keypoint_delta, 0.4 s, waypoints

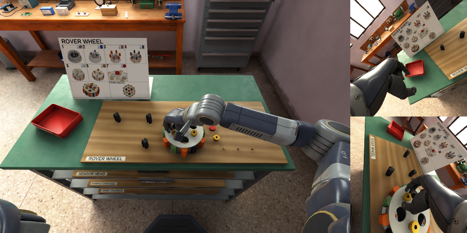R -2 540 341, 0 100 -1, -77 0 64, 29, tips 15 25 125, 24 69 125, 6 69 126, -10 40 65, -22 40 58. L -498 334 250, 0 100 0, 0 0 -100, 25, tips 15 -19 125, 15 -75 126, 6 -44 75, -10 -40 66, -21 -39 59. Base. Head 0 52. Camera 636, 0 79 61, 100 0 0

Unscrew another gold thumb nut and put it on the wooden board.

R499500500465500488536500515t499503500i500498500m500497500r500500501l501500501 L500500500500500496500500505t500500500i500500500m500500500r500500500l500500500 B500500500 E500500
